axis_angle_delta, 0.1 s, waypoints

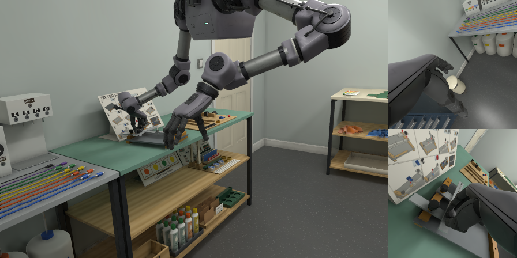R 240 -557 77, 1 0 -100, -77 -63 -1, 18, tips 16 29 124, 22 62 125, 5 63 125, -12 43 56, -28 40 51. L 321 390 278, 0 0 -100, -100 0 0, 96, tips 15 12 123, 26 -105 124, 5 -106 125, -16 -106 122, -40 -102 103. Base. Camera 647 1191 541, -38 -89 -26, -91 41 -4

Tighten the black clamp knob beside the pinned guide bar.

right position: -0.2 0.0 0.0; rotation: 0.02 0.03 -1.00 19.4; gripper: 0.4; thumb: 0.1 1.2 -0.3; index: -0.1 -0.5 -0.2; middle: 0.0 -0.7 -0.3; ring: 0.0 -0.1 0.0; little: 0.0 0.0 0.0
left position: 0.0 0.0 0.0; rotation: -0.67 0.73 -0.14 0.1
base: 0.0 0.0 0.0
